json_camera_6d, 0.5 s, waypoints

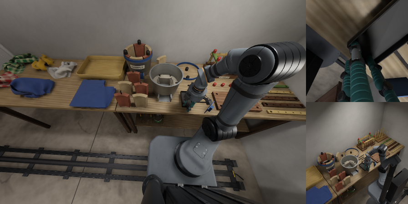R 249 34 731, 0 54 84, 6 -84 54, 40. Base. Camera 675, 0 -54 -84
{"arm": {"position": [0.249, 0.034, 0.731], "rotation": [-0.998, -0.047, 0.030, 0.055, -0.839, 0.541], "gripper": 0.040}, "base": [0.000, 0.000, 0.000]}

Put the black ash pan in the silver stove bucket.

{"arm": {"position": [0.189, 0.104, 0.679], "rotation": [-0.998, -0.046, 0.030, 0.055, -0.841, 0.538], "gripper": 0.031}, "base": [0.000, 0.000, 0.000]}
